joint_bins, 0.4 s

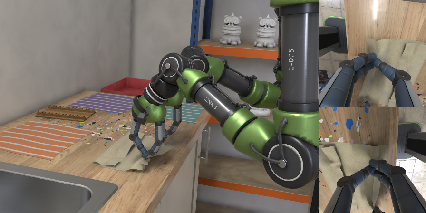R joints -33 -15 130 -20 -80 -151, 374 -77 955, 0 0 -100, -100 -1 0, 0, tips 0 -3 145, 12 1 146, -12 1 147. L joints -30 -16 131 -20 -80 -152, 375 92 955, 0 0 -100, 100 1 0, 0, tips 0 7 145, 12 -1 146, -12 -3 147. Torso joints 697. Base. Camera 86 950 1330, 28 -92 -27, -95 -30 5

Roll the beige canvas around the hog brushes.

129 130 129 129 126 126 1 128 113 136 128 142 134 128 142 134 129 130 129 129 126 126 0 128 128 128 128 128 128 128 128 128 128 128 128 128
